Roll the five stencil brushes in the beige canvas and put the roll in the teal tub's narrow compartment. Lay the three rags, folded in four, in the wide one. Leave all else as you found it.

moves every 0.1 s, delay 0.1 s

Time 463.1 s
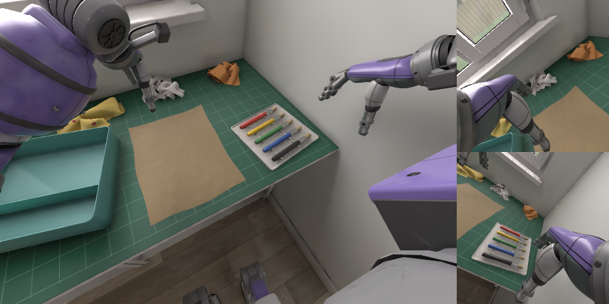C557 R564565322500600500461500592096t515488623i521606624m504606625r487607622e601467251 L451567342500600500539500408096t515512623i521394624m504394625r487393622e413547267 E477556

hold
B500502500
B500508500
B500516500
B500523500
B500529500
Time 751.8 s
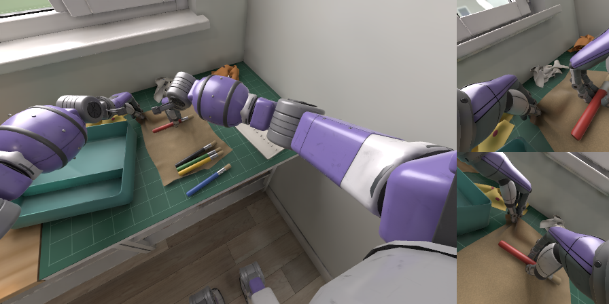C557 R451622361493600495443500582012t516535624i521560625m504562623r488558621e536569309 L419618365515596522509521403000t520458626i522446627m506459622r487453622e412561258 E477556

hold
Rt501511497
Rt501508498i499492498r500498499
Rt500503499i500497499r500499500
Rt500500499i500501500m500501500r500501500
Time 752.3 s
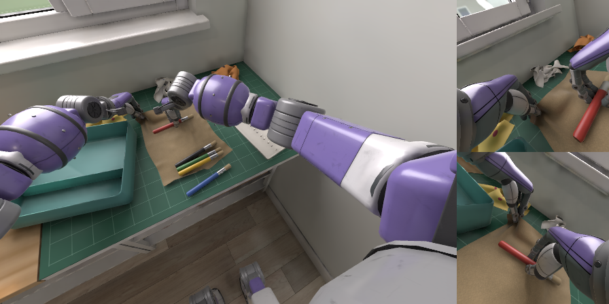C557 R451622361493600495442500581012t516534624i521560626m504562623r488558621e536569309 L419618365515596522509521403000t520458626i522446627m506459622r487453622e412561258 E477556

Rt500499500i500502500m500502500r500502500
Rt500499500i500502500m500503500r500502500
Rt500498500i500502500m500503500r500503500
Rt500494500i500507500m500506501r500507500
Rt500493500r500509500
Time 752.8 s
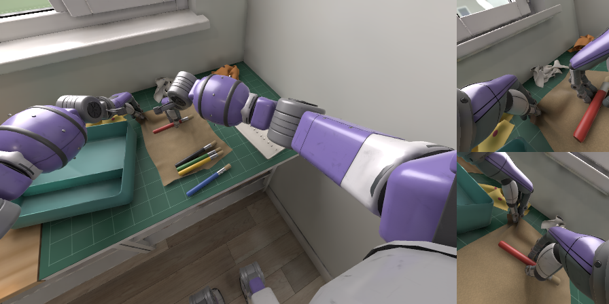C557 R451622361493600495442500581018t515531624i521563626m504565624r488562621e536569309 L419618365515596522509521403000t520458626i522446627m506459622r487453622e412561258 E477556

Rm500503501
hold
Rm500500501
R500498500t500499501
R500496500
R500490500
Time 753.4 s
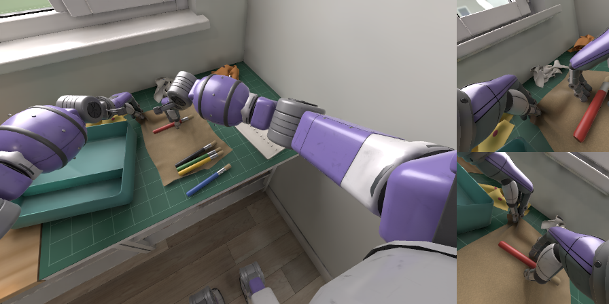C557 R451622361493600495442500581029t515525624i521569626m504569625r488570621e536569309 L419618365515596522509521403000t520458626i522446627m506459622r487453622e412561258 E477556

R500486499
R500483499
R501484499e503491505
R501489500e502493504
hold
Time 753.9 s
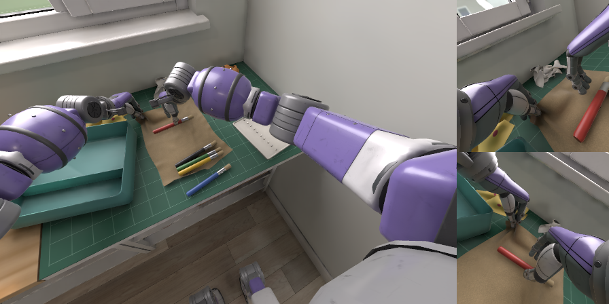C557 R451615360493600496442499581030t515524625i521569626m504569625r488570621e538566311 L419618365515596522509521403000t520458626i522446627m506459622r487453622e412561258 E477556

hold
hold
R502498496t500498500i500501500m500502500r500502500
R506496491t500493500i500507500m500507500r500507500
R511494486t500487500i500512500m500513500r500512500
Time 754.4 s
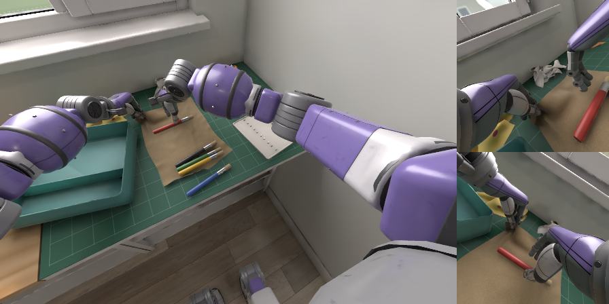C557 R452614359493600495442499581032t515524625i521570626m504570625r488571621e538566311 L419618365515596522509521403000t520458626i522446627m506459622r487453622e413561258 E477556

R515493481t500484500i500516500m500516500r500514500
R518494476t500486500i500513500m500513500r500513500
R520496473m500508500
R523499469
R524500467e530504495
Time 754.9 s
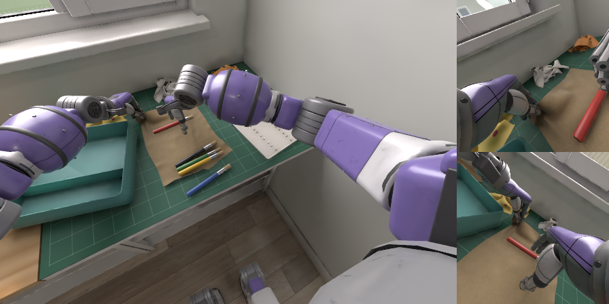C557 R461611348493600496442499581069t515505625i521588626m504589626r488589622e550569310 L419618365515596522509521403000t520458626i522446627m506459622r487453622e412561258 E477556

R526501465
R526502466
R524503467
R523505469
R519509474499501499500
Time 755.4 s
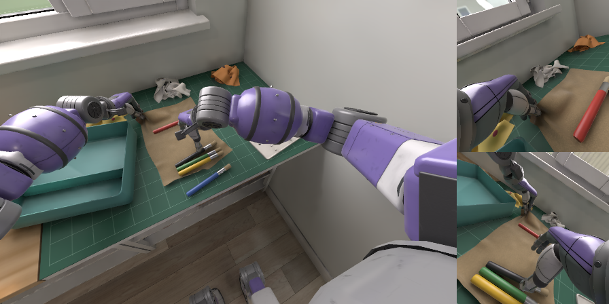C557 R474612330492600496442499581070t515504625i521589626m504589626r488589622e566572306 L419618365515596522509521403000t520458626i522446627m506459622r487453622e412561258 E477556

R514512480
R509515487
R505516493e506503496
R502516497
R500514499
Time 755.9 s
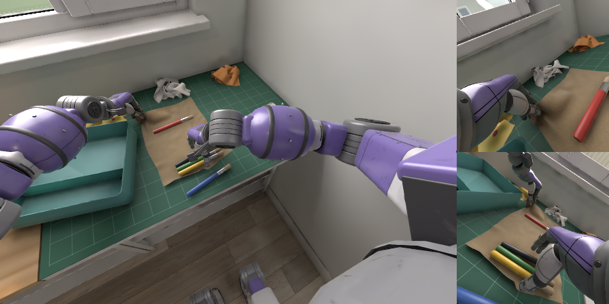C557 R479619322493600495442500582070t515504625i521589626m504589626r488589622e573575301 L419618365515596522509521403000t520458626i522446627m506459622r487453622e412561258 E477556

R500511500
R500507500
R500503500
hold
Rt500502500m500499500r500496500
Rt500507500i500498500m500498500
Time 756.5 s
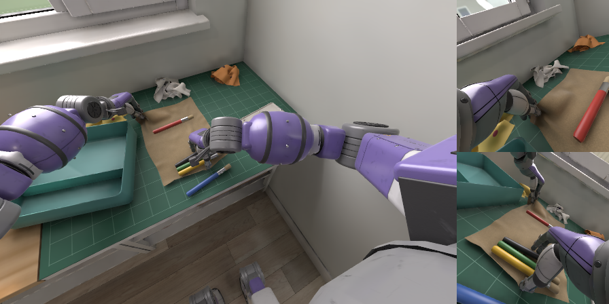C557 R479622322493600495443500582070t515504625i521589626m504589625r488589622e573576300 L419618365515596522509521403000t520458626i522446627m506459622r487453622e412561258 E477556

Rt500511500i500495500m500496500r500496500
Rt500511500i500494500m500495500r500497500
Rt500510499i500493499m500493499r500496500
Rt500509498i500493499m500492499r500494500
Rt500509498i500492499m500491499r500492500
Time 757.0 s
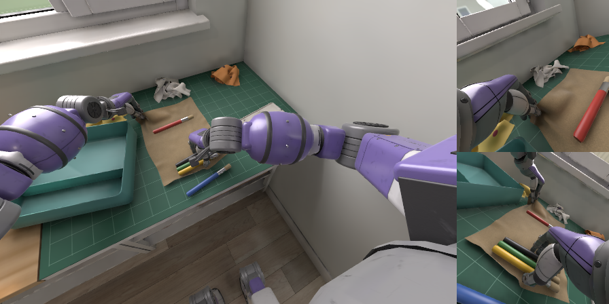C557 R479623322493600495442500582050t515518624i521581625m504584625r488583622e573576300 L419618365515596522509521403000t520458626i522446627m506459622r487453622e412561258 E477556

Rt500508499i500492500m500492500r500492500
Rt501508499i500492499m500493500r500493500
Ri500492499m500494500r500498500
Rt500510498i500492499m500494499r500498500
Rt500511498r500498499
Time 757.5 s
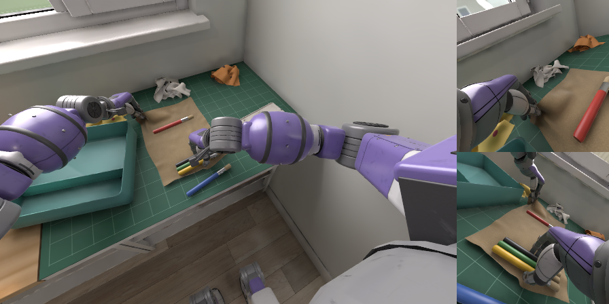C557 R479622322493600495442500582042t516519624i521576625m504576625r487575622e573576300 L419618365515596522509521403000t520458626i522446627m506459622r487453622e412561258 E477556

R500500501
hold
hold
R500500500r500499500
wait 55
Rr500498500
hold
hold
R500500501
R499499502
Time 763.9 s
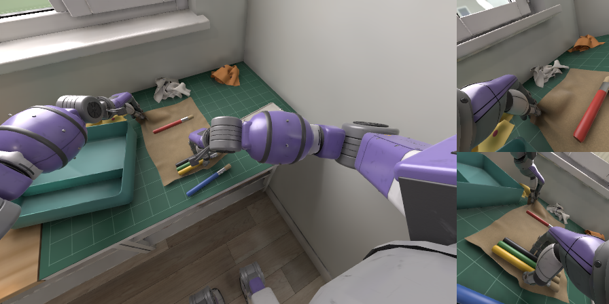C557 R479622322493600495442500582041t516519624i521576625m504575625r487574621e573576300 L419618365515596522509521403000t520458626i522446627m506459622r487453622e412561258 E477556

R498498503
R498497502
R498497502t500512498
R498496503r500498500
R498497503t500512498i500493499m500495499
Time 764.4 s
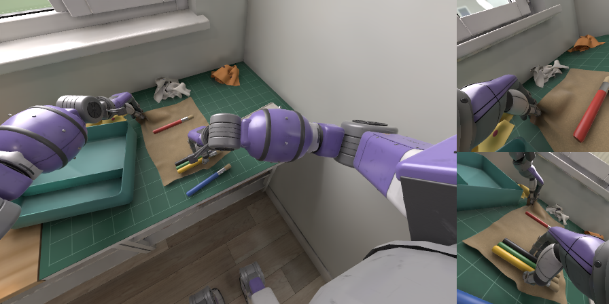C557 R479621323493600495442500582039t516520624i521574625m504574625r487574621e572576301 L419618365515596522509521403000t520458626i522446627m506459622r487453622e412561258 E477556

Rt500503500i500497500m500496500
R500501500i500499500
R500502499m501498500
Rr500499500
hold
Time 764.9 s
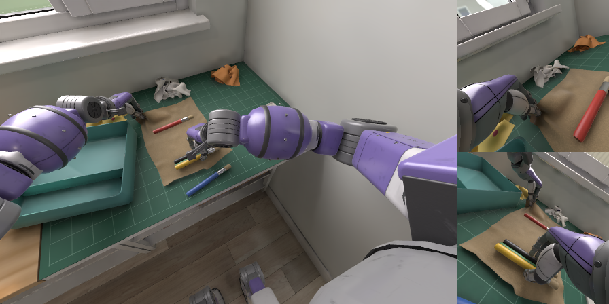C557 R478619324493600496442500582032t516525624i521570625m504573625r487572621e572575302 L419618365515596522509521403000t520458626i522446627m506459622r487453622e412561258 E477556

Rm500498500
hold
hold
hold
hold
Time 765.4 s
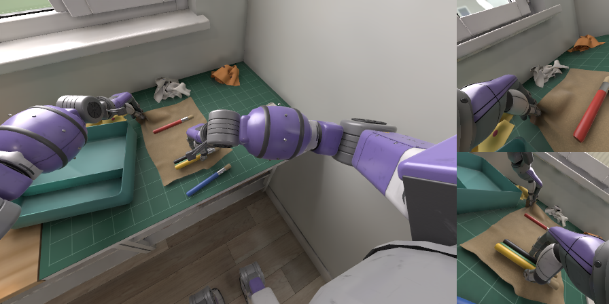C557 R478620324493600496442500582032t516524624i521571625m504573625r487571621e572575302 L419618365515596522509521403000t520458626i522446627m506459622r487453622e412561258 E477556

hold
hold
hold
hold
Rt500501500i500506501m500504500r500505501
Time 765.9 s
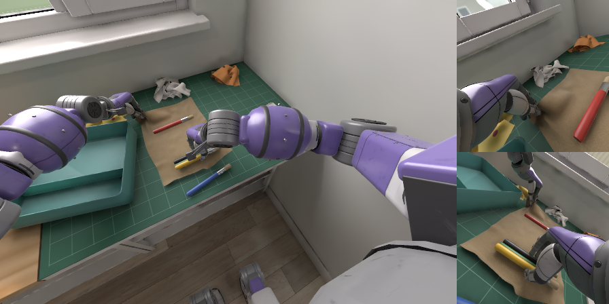C557 R478620324493600496442500582032t516524624i521571625m504573625r487571621e572575302 L419618365515596522509521403000t520458626i522446627m506459622r487453622e412561258 E477556

Rt500501500i499506501m500506501r501506501
Rt500499500i499506501m501506501r501506501
Rt500499500i499506500m501506501r501506501
Ri499506500m500506501r500506501
Ri500506500m500506501r500506500
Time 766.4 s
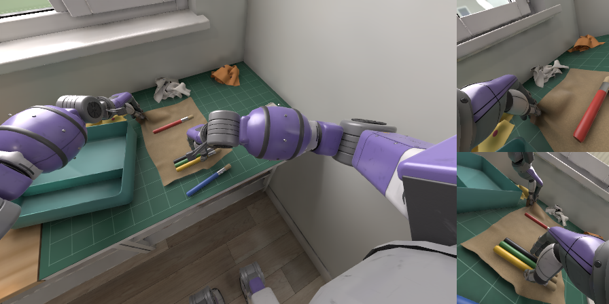C557 R478620324493600495442500582041t516524624i520579626m505581626r488579623e572575301 L419618365515596522509521403000t520458626i522446627m506459622r487453622e412561258 E477556

Ri501506500m499506501r500506500
Ri501506500m499506500r500506500
Ri501506500r500506500
Ri500505500m500504500r500506500
Rt500501500i500504500m500505500r499506500
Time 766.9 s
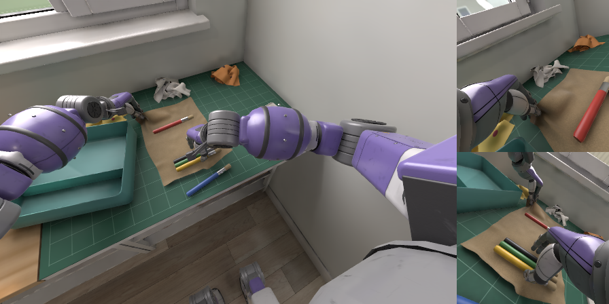C557 R478620324493600495442500582050t516524624i521589626m504590627r488589623e571575301 L419618365515596522509521403000t520458626i522446627m506459622r487453622e412561258 E477556

Ri500504500m500504499r499506499
Rt499487501i500499500m500498499r499501498
R500500501i500492500m500491499r500494499
R500501502i500490499m500490499r500490499
R499502503t500499500i500503500m500503500r500497500
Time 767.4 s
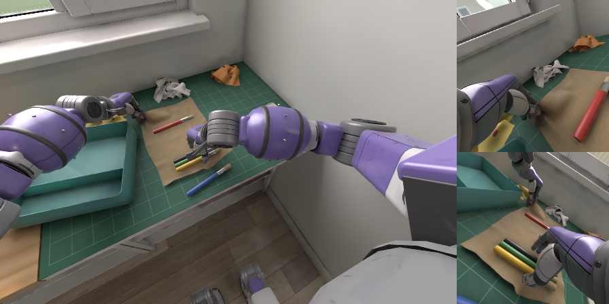C557 R478620324493600495442500582059t515513625i521587626m504587626r487590622e571575302 L419618365515596522509521403000t520458626i522446627m506459622r487453622e412561258 E477556

R499503503t500499500i500501500m500498500r500499500
R499504502i500498500r500496500
R500505500t500501500i500493500r500495500
R500505499i500496500
R500503500t500499500i500499500m500498500
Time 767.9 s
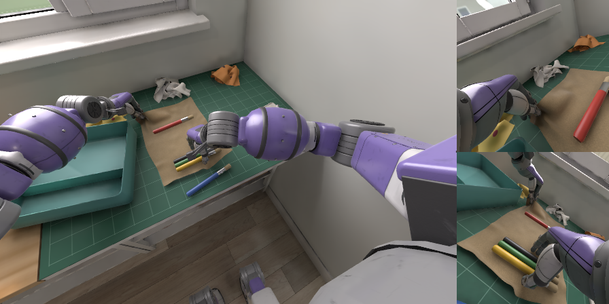C557 R478622325493600495442500582056t515512625i521583626m504584626r487583622e571576301 L419618365515596522509521403000t520458626i522446627m506459622r487453622e412561258 E477556

hold
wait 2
Rt500504500i500495500m500495500r500495500
hold
Ri500495500m500495500r500495500
Rt500504500i500495500m500494500r500495500
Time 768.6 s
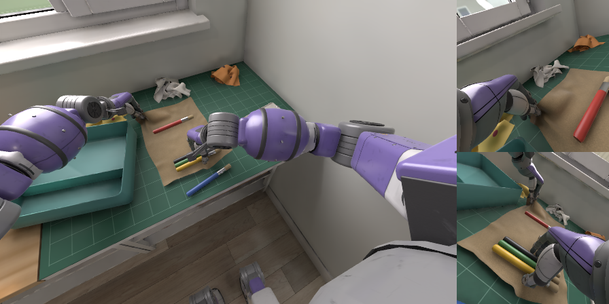C557 R478622325493600495442500582049t515515625i521578626m504579626r487578622e571576301 L419618365515596522509521403000t520458626i522446627m506459622r487453622e412561258 E477556

Rt500504500i500494500m500494500r500495500
Rt500504500i500494500m500494500r500495500
Rt500500499i500499500m500494500r500495500
Rm500497500r500495500
Rt501505499i500496499m500498499r500495500
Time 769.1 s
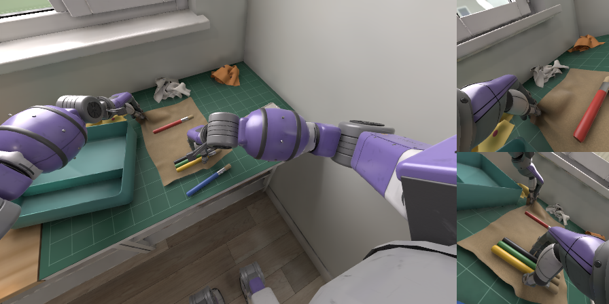C557 R478622325493600495442500582044t515515624i521575626m504573626r487571622e571576301 L419618365515596522509521403000t520458626i522446627m506459622r487453622e412561258 E477556

Rm500499499r500499500
Rr500499499
Rt500505500r500498499
Rr500499500
hold
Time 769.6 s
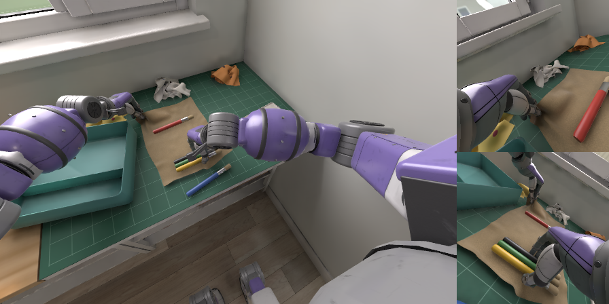C557 R478622325493600495442500582043t515515624i521573625m504573625r487570622e571576301 L419618365515596522509521403000t520458626i522446627m506459622r487453622e412561258 E477556

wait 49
R499500502
R497500504
R495500507
R493500508
R493500509
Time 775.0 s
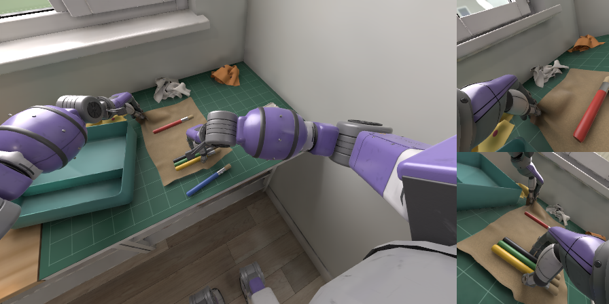C557 R477622327493600495442500582043t515515624i521573625m504573625r487570622e570576302 L419618365515596522509521403000t520458626i522446627m506459622r487453622e412561258 E477556

R493500509
R493500510
R492500510
R494500508
R496500505
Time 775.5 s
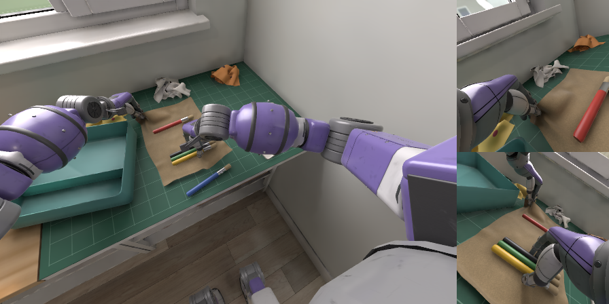C557 R473622332493600495442500582043t515515624i521573625m504573625r487570622e566576303 L419618365515596522509521403000t520458626i522446627m506459622r487453622e412561258 E477556

R498500503
hold
hold
hold
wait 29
R498500502
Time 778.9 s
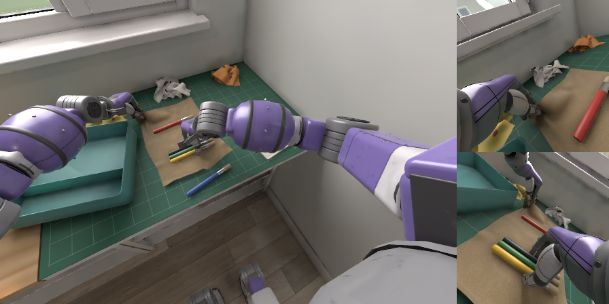C557 R472622333493600495442500582043t515515624i521573625m504573625r487570622e564576303 L419618365515596522509521403000t520458626i522446627m506459622r487453622e412561258 E477556

R495500505
R492500510
R489500513
R488500514500499501500e488495506
R487500514
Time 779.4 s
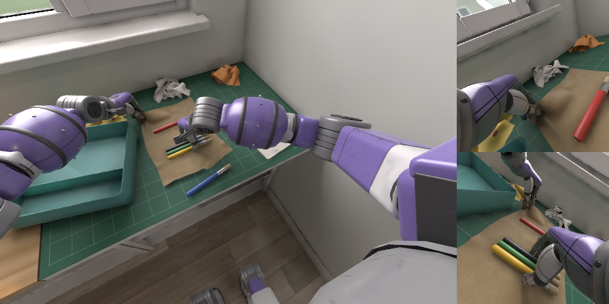C557 R468622337493600495442500582043t515515624i521573625m504572625r487570622e561575305 L419618365515596522509521403000t520458626i522446627m506459622r487453622e412561258 E477556

R488500515500499500500
R488500514
R488500515
R488500514500499500500
R491500511
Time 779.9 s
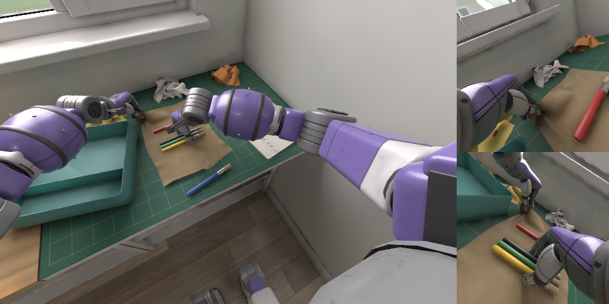C557 R462623345493600494441500581043t515515624i521573625m504572625r487570622e553573307 L419618365515596522509521403000t520458626i522446627m506459622r487453622e412561258 E477556

R494500507
R497500504
hold
hold
hold
hold
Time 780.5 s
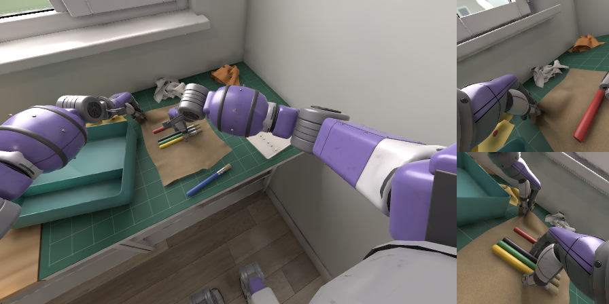C557 R459623348493600495441500580043t515515624i521573625m504572625r487570622e550573308 L419618365515596522509521403000t520458626i522446627m506459622r487453622e412561258 E477556

Ri500498500m500501500r500500499
R501500499t500502500i500502500m500503500r500504500
Rt499500500i500505500m500506500r500506500
R501499499t500499500i500505500m500506500r500508500
R500495499i500504500m500504500
R500490500t500499500i500502500
R499486501
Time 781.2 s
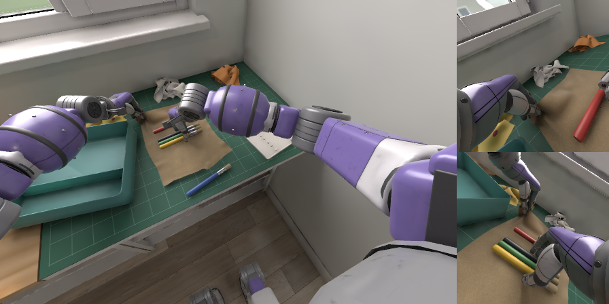C557 R460621347493600495441500580050t515515625i521579625m504579625r487579622e550573308 L419618365515596522509521403000t520458626i522446627m506459622r487453622e412561258 E477556

R500487501
R500492500
R500497500
hold
hold
R498500503t500504500i500497500m500497500r500497500
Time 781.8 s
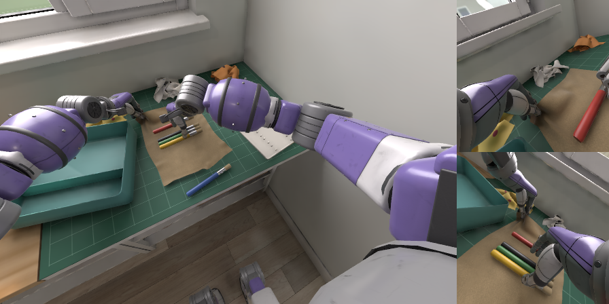C557 R460617347493600495441500580050t515514625i521580625m504579625r487579622e550571309 L419618365515596522509521403000t520458626i522446627m506459622r487453622e412561258 E477556

R496500506t500509500i500492500m500492500r500491500
R494499511t500505500i500494500m500495500r500495500
R492499514t500506499m500499499r500495500
R491499516t500501500i500498500m500498500
R491500515t500504500i500495500m500495500r500495500
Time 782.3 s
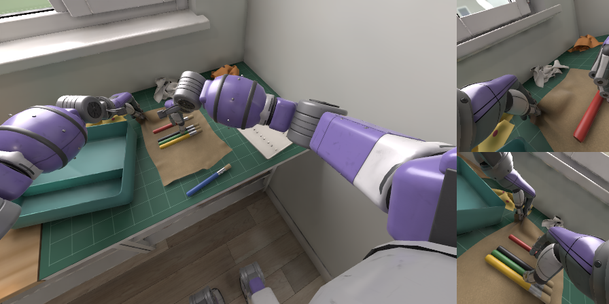C557 R457617352493600494441500580037t515521624i521573625m504574625r487573622e547570310 L419618365515596522509521403000t520458626i522446627m506459622r487453622e412561258 E477556

R491500515501501500500i500495500m500496500
R491500515t500504500i500496500m500496500
R492502513t500505499i500497499m500499500
R494504511t500501500i500499500m500499500
R496507508t500502500i500498500
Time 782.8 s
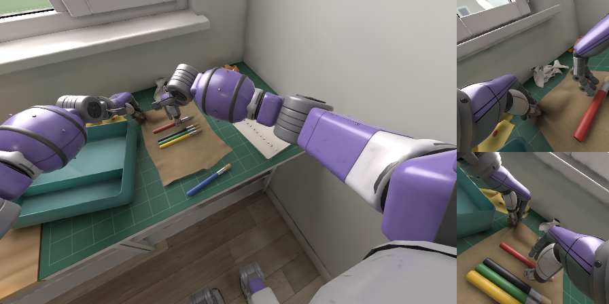C557 R453617359493600495441500581027t515526624i521567625m504569625r487568622e539568310 L419618365515596522509521403000t520458626i522446627m506459622r487453622e412561258 E477556

R497509504t500506499i500496500m500498500e495498500
R499510502t500499500i500501500m500499500
R500509501
R500508500
R499506500i500501500
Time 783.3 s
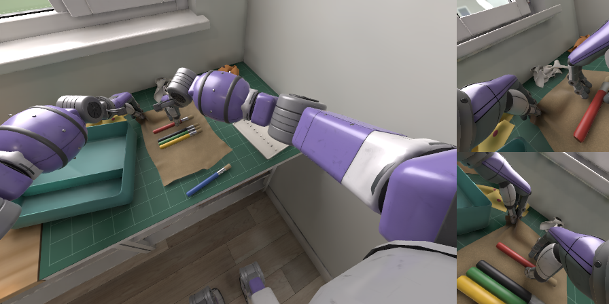C557 R451621362493600495441500581024t515528624i521566625m504568625r487568622e536567310 L419618365515596522509521403000t520458626i522446627m506459622r487453622e412561258 E477556

hold
R500501500
hold
hold
Rt500504500i500495500m500496500r500495500
hold
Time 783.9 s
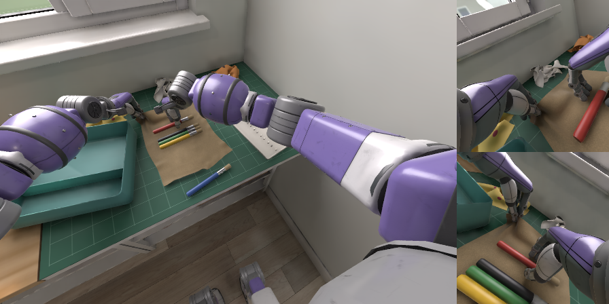C557 R451623362493600495441500581026t515526624i521567625m504568625r487568622e536568310 L419618365515596522509521403000t520458626i522446627m506459622r487453622e412561258 E477556

Rt500504500i500495500m500496500r500495500
Rt500504500i500495500m500495500r500495500
Ri500495500r500495500
Rt500503500i500495500m500495500r500494500
Rt499499500i500500499m500495500r500494500
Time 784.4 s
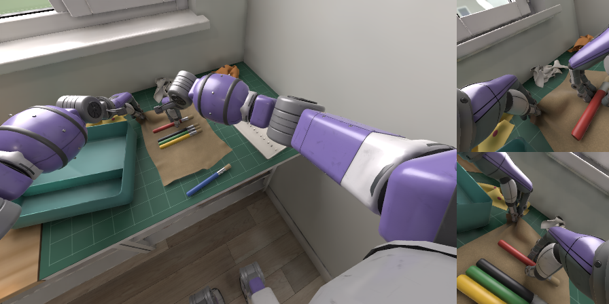C557 R451623362493600495441500581014t516531624i521560626m504561625r487559622e536568310 L419618365515596522509521403000t520458626i522446627m506459622r487453622e412561258 E477556

Ri500500499m500495500r500494500
Rm500495500r500499500
Ri500501501m500495500
Rt500505499i500499500m500499499r501499499
Rt501511498i500496499m500497498
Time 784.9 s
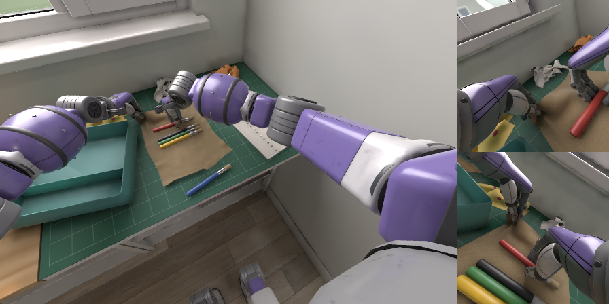C557 R451622362493600495441500581014t515529625i521561626m504556626r487555622e536568310 L419618365515596522509521403000t520458626i522446627m506459622r487453622e412561258 E477556

Rt501516496i500493498m500496498
Rt501516495i500492497m500495498
Rm501494498
Rt501515495
hold
hold
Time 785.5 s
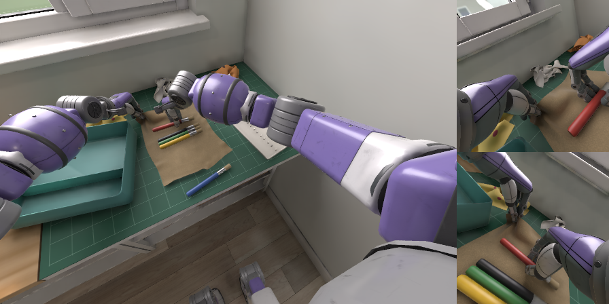C557 R451623362493600495441500581010t516533624i521559625m504556626r488554621e536568310 L419618365515596522509521403000t520458626i522446627m506459622r487453622e412561258 E477556

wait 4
R500499499
R500496499
R500492500
R500489499
R502489498
R503490496
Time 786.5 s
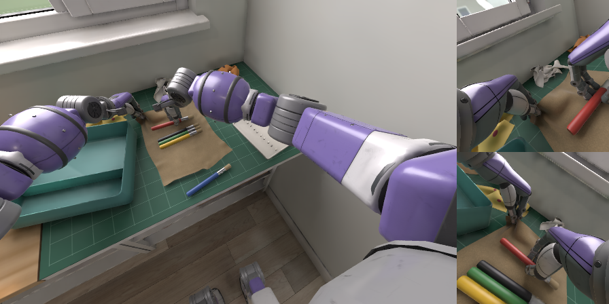C557 R451620361493600495441500581010t516533624i521559625m504557626r488554621e537567310 L419618365515596522509521403000t520458626i522446627m506459622r487453622e412561258 E477556

R506493491
R508496486
R510499482499501500500
R511499481
R511500482
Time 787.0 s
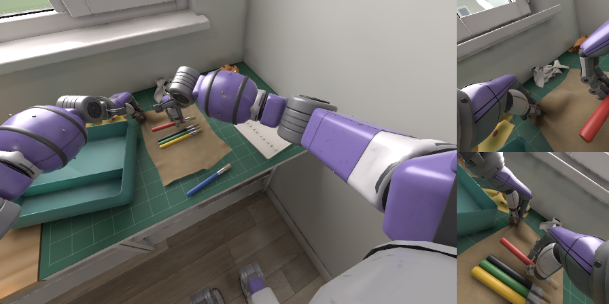C557 R455617356493600495442500581010t516533624i521559625m504557626r488554621e543568310 L419618365515596522509521403000t520458626i522446627m506459622r487453622e412561258 E477556

R509502485
R506504491
R503506495
R501506498
R500505499
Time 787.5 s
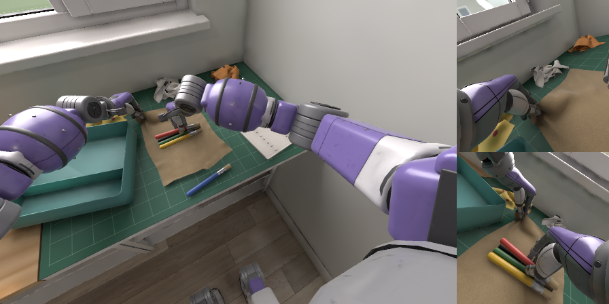C557 R459618349493600495442500581010t516533624i521559625m504557626r488554621e548571309 L419618365515596522509521403000t520458626i522446627m506459622r487453622e412561258 E477556

hold
hold
R500501500500498500500
R500500500500495500500
R500500500500493500500
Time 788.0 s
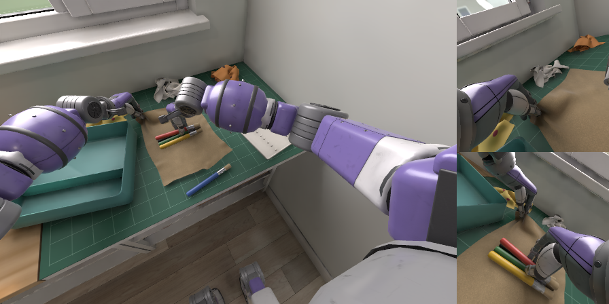C557 R459619349493600495441500581010t516533624i521559625m504556626r488554621e549571309 L419618365515596522509521403000t520458626i522446627m506459622r487453622e412561258 E477556

R500500500500492500500
hold
hold
hold
Rt500508498i500496499m500497499
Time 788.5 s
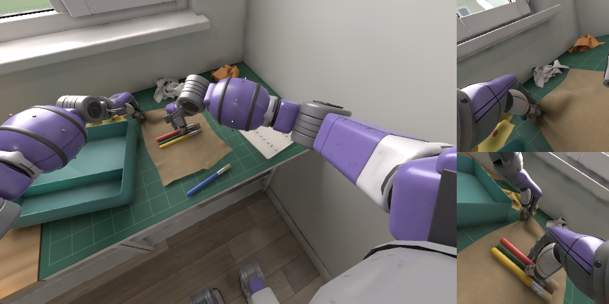C557 R459619349494600495434500575010t516533624i521559625m504556626r488554621e550571309 L419618365515596522509521403000t520458626i522446627m506459622r487453622e412561258 E477556

Rt500499500i500499500m500499500
Ri500501500m500501500r500501500
Rt500499500i500502500m500502500r500502500
Rt500499500i500503500m500503500r500503500
Rt500498500i500503500m500503500r500504500
